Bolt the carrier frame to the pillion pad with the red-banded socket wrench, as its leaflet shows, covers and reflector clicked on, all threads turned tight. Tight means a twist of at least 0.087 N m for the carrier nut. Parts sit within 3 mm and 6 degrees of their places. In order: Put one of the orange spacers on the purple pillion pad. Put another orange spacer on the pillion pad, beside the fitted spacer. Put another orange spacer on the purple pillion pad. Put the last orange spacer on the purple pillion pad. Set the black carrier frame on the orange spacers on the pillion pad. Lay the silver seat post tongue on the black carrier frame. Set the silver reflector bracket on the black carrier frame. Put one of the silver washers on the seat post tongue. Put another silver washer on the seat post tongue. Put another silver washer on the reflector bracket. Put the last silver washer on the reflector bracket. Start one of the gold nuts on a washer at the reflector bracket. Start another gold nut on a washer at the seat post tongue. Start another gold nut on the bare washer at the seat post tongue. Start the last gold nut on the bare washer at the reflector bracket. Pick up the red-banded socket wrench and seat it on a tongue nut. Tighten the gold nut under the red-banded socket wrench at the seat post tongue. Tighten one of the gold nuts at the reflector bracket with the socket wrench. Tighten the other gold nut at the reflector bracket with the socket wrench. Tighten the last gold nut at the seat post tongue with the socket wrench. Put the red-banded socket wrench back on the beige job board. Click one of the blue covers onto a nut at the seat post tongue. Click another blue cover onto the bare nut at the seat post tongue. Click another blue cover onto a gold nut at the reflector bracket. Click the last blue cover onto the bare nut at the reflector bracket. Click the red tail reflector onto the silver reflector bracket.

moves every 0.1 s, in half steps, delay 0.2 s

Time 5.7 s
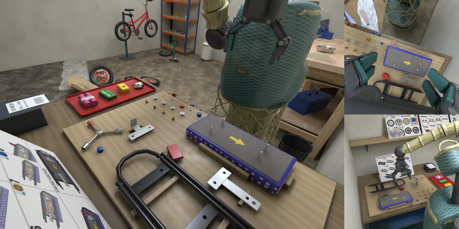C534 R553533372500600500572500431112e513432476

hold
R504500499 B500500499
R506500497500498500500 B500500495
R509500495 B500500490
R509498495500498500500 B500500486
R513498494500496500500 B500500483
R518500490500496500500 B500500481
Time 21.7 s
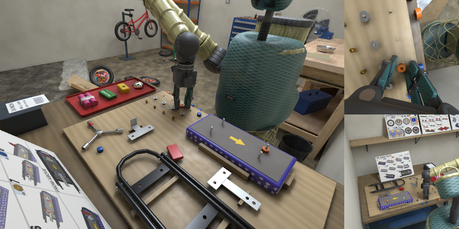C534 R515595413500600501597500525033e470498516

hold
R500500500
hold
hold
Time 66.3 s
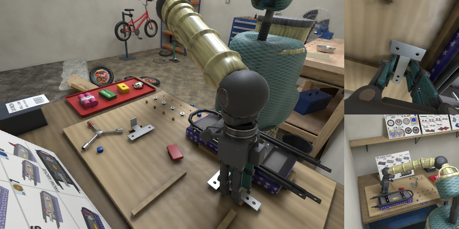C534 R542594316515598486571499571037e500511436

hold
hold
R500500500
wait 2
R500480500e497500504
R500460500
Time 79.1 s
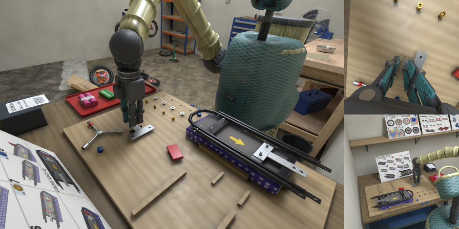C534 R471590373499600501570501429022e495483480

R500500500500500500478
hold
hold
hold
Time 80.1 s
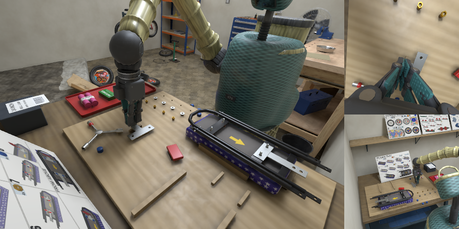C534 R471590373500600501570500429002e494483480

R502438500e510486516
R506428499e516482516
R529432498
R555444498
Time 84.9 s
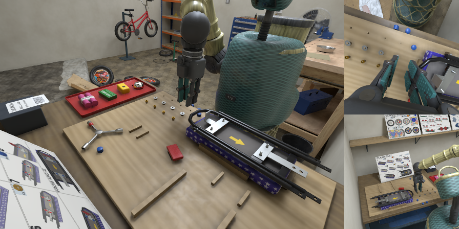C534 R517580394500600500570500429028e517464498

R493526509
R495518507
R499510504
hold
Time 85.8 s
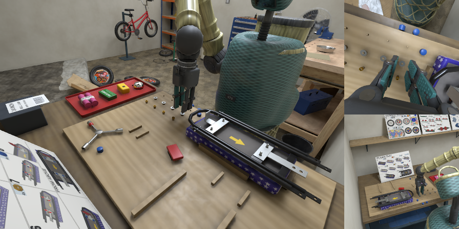C534 R514588398500600500570500429028e514466498

R502522500
R502516500
R500510500
R500504500
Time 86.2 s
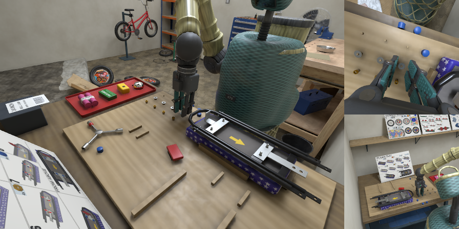C534 R514594397500600500570500429028e513467495

hold
R500500500500500500484
hold
R500502500
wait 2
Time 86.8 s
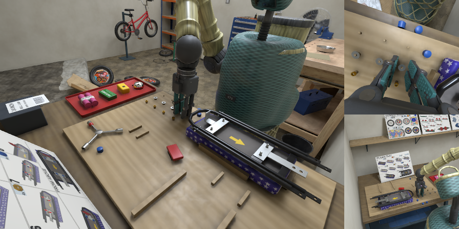C534 R514595397500600500570500429028e513467494

hold
hold
hold
hold
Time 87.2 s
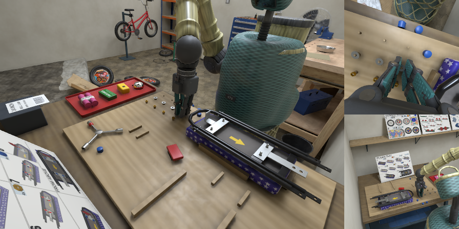C534 R514595397500600500570500429013e513467494

hold
R502480500
R502460498e503494523
R504444499e504492527
R507436493e511490526
R519428480e518488515
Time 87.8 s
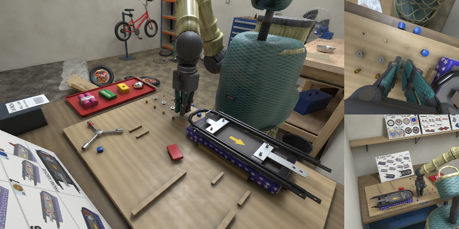C534 R515591397500600500570500429013e514466497

R533426468e526488502
R547440452e532490476
R559458438e535494452
R569478429e537498439
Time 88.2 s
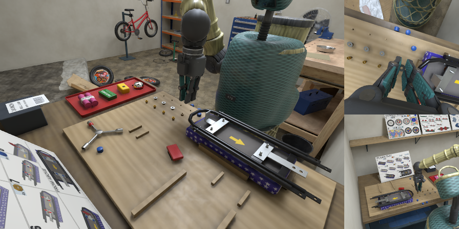C534 R518576393500600500570500429013e518464500

R571490427e538504433
R571496427e538506431
R571500427e538508431
R571506427e538512429
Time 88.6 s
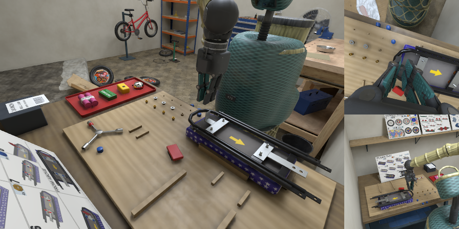C534 R533569379500600501570501429013e526463487

R571510427e538516429
R569512429e538518433
R564512432
R559512440
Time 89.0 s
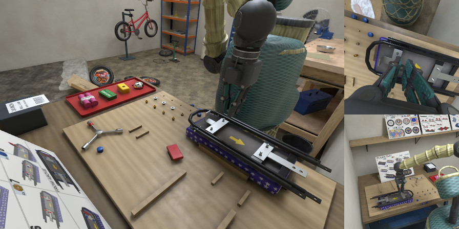C534 R546570364500600501570501429013e535466471

R552514447e511524447
R545514454e489530452
R536516461e493526461
R528518472
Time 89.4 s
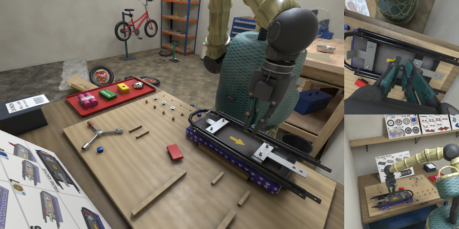C534 R560572350500600501570501429013e542471457

R523520479
R512520489
R503518496
R500510500
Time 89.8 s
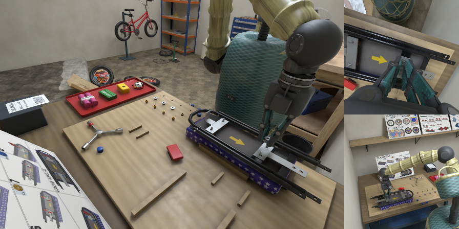C534 R568577341500600501570501429013e543475450

hold
hold
hold
R505504505e490502501
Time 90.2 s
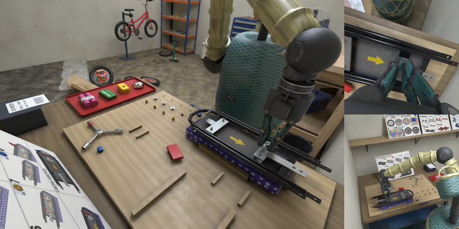C534 R569579341500600500570500429013e543476448

R509508507e482504499
R505512505e480508495
R504514503e481510493
R502510500
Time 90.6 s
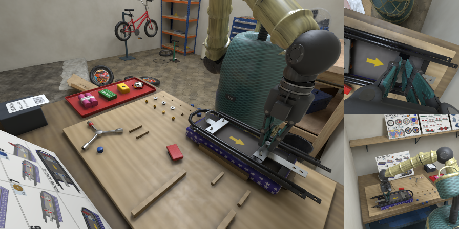C534 R570580342500600500570500429013e541476448

R500504500
hold
hold
R500500500500500500509
hold
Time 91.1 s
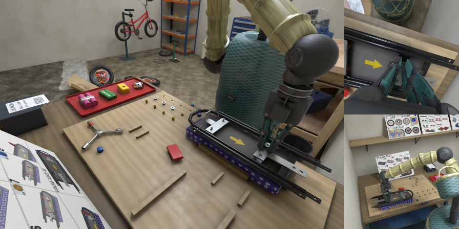C534 R570582342500600500570500429013e539478448

hold
hold
R498490502500500500506
R495474507
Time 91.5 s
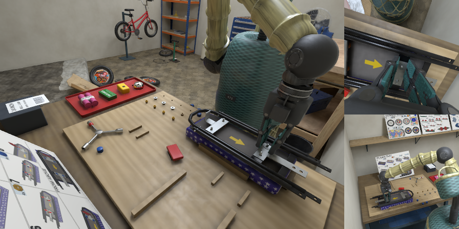C534 R570582342500600500570500429022e539478448

R483466518
R465470533
R449480549e461482551
R439488562e451482560
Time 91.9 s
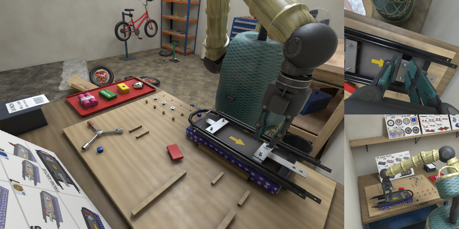C534 R567577345500600500570500429028e538476451

R432490567e452480566
R430490571e454482570
R428490571e454486572
R428492571e456488573
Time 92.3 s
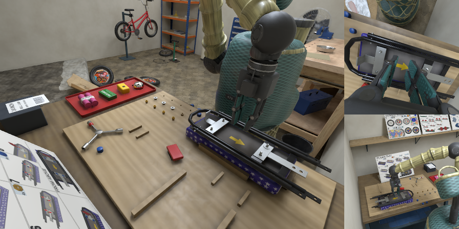C534 R553574359500600500570500429028e529471464

R428492571e457490575
R428490571e459494575
R427492573e459496575
R427502573e459500573
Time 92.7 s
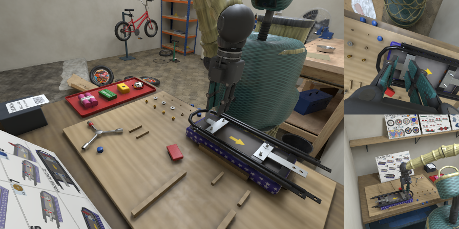C534 R537572375500600500570500429028e518468481

R430514567e463504565
R435530562e466510554
R442538556e468510544
R448538551e471510536
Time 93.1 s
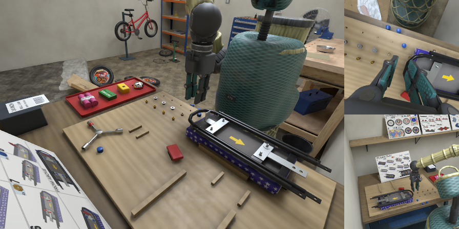C534 R522574390500600500570499429028e509468498

R455536544e475510531
R462534537e480512526
R470528530e483510520
R474522525
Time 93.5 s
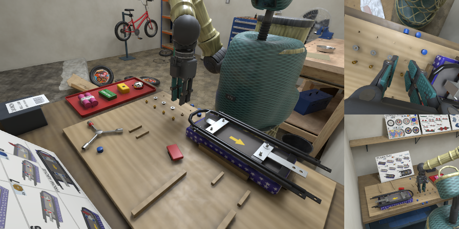C534 R512582400501600500570500429028e502471507

R479518519
R486514514
R493508509
hold
